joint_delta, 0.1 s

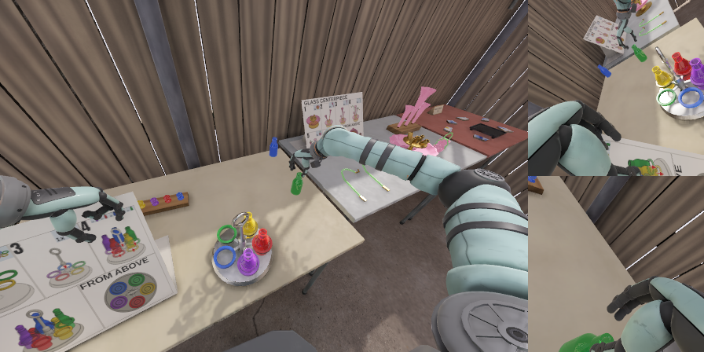R joints 61 74 -54 90 95 -58 26, 591 -327 135, -1 0 -100, 93 36 -1, 38, tips 13 14 105, 20 64 106, 6 65 106. L joints 71 89 -44 134 113 -71 42, 406 184 272, 0 0 -100, -70 72 0, 22, tips 13 -15 104, 13 -63 105, 6 -36 63. Torso joints 224. Base. Head -18 35. Camera 155 -28 573, 69 -25 -68, -31 -95 5

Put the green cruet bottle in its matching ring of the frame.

R495498502474493509498499t500500500i500500500m500500500 L500500500500500500500501t500500500i500500500m500500500 B500500500
